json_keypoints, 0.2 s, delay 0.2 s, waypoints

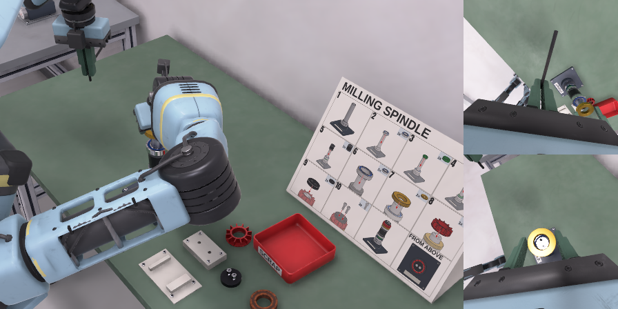R 539 18 213, 17 62 -77, 97 -26 0, 55. L 496 216 272, 1 0 -100, 66 -75 1, 4. Base. Camera -9 -892 1006, 49 59 -64, 77 -64 1
{"right": {"points": [519.3, -56.7, 305.1, 503.2, 27.1, 212.8, 575.4, 8.0, 213.1]}, "left": {"points": [495.4, 216.5, 392.0, 504.2, 206.9, 272.1, 488.2, 225.3, 271.9]}, "base": [0.0, 0.0, 0.000]}

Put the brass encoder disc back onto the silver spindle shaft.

{"right": {"points": [518.3, -56.6, 297.2, 507.9, 25.9, 204.8, 570.4, 9.0, 205.4]}, "left": {"points": [495.2, 216.5, 392.0, 502.6, 208.5, 272.1, 489.4, 223.6, 271.9]}, "base": [-0.7, -0.6, 0.000]}
